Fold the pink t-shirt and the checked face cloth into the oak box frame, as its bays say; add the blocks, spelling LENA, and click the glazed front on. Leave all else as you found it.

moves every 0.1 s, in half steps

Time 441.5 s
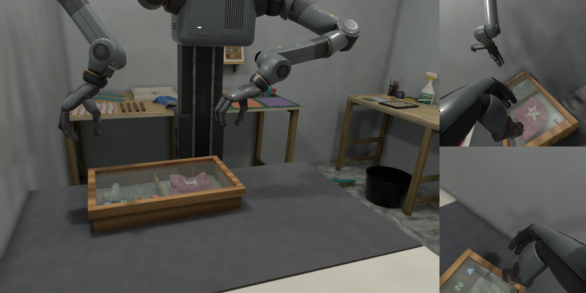C521 R417573464518598495408515465040t517519624i526575625m506575624r485576622e385462523 L517574507482598504592516535040t516482623i526425625m506425625r485425621e617506562

hold
R500498500
hold
hold
L499498502
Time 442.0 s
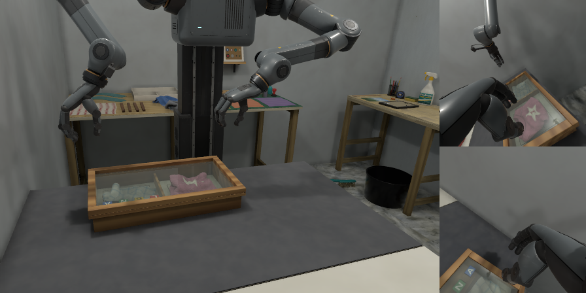C521 R417573464518598495408515465040t517519624i526575625m506575624r485576622e385462523 L517574507482598504592516535040t516482623i526425625m506425625r485425621e617506563

hold
hold
hold
hold
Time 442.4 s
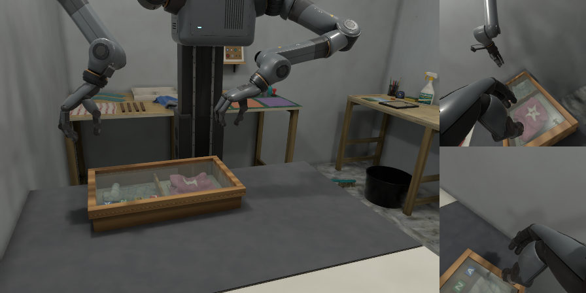C521 R417573464518598495408515465040t517519624i526575625m506575624r485576622e385462523 L516574508482598504592516535040t516482623i526425625m506425625r485425621e617506563

hold
hold
hold
hold
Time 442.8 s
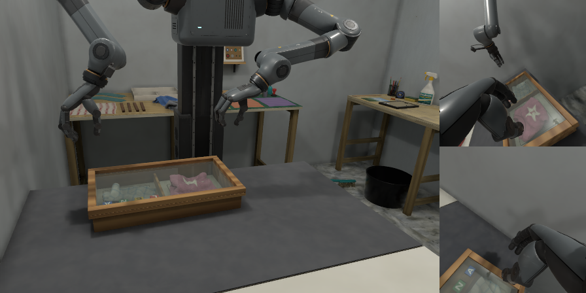C521 R417573464518598495408515465040t517519624i526575625m506575624r485576622e385462523 L516574508482598504592516535040t516482623i526425625m506425625r485425621e617506563

done
